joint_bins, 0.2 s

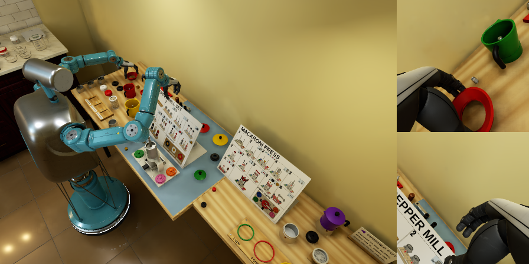R joints 116 46 -69 80 80 -90 23, 599 -287 324, 0 0 -100, 99 17 0, 44, tips 15 17 124, 24 76 125, 6 76 125. L joints 93 50 -89 63 78 -49 18, 678 402 46, 0 0 -100, -100 -1 0, 84, tips 15 3 125, 24 -96 126, 6 -97 125. Torso joints 255. Base. Camera 37 -1190 1199, 42 51 -75, 77 -64 0

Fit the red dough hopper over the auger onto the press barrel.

128 128 128 128 128 128 128 117 128 128 128 128 128 128 128 128 128 140 134 129 152 116 110 152 185 128 128 128 128 128 128 128 128 128 128 128 128 128
